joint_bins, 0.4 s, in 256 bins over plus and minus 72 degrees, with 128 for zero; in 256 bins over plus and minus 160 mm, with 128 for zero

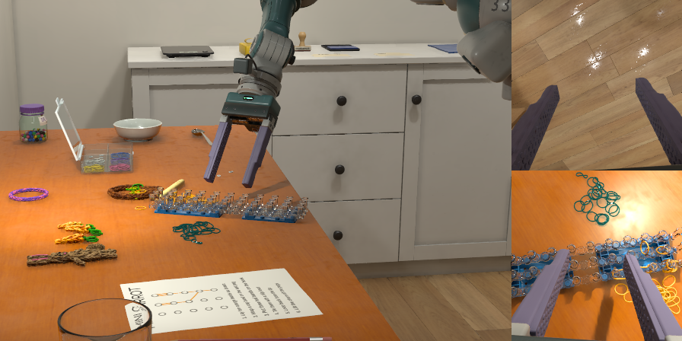R joints 93 67 -121 96 -119 28 40, 457 -315 57, 61 10 -79, 16 -99 0, 56. L joints 53 49 -50 80 67 -92 134, 392 300 40, 4 -4 -100, -92 -38 -2, 80. Torso joints 478. Camera 1454 477 396, -78 -58 -25, -60 80 0

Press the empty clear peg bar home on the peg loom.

127 132 128 143 127 126 116 186 128 128 128 128 128 128 128 255 128
